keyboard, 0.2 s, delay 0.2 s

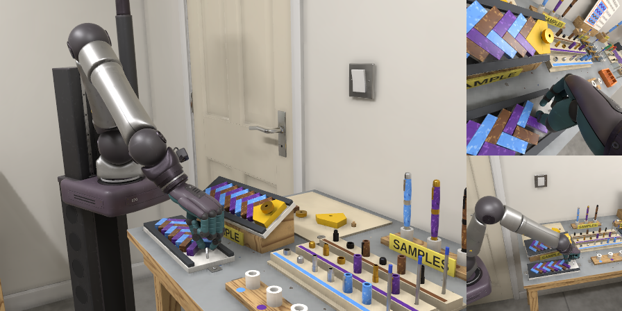R -72 404 968, 0 100 0, 94 0 -34, 2, tips 15 34 123, 16 59 125, 6 44 74, -10 40 66, -21 39 59. Base. Camera 1295, -1 22 98, 100 4 0

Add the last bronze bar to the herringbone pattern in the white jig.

> z3
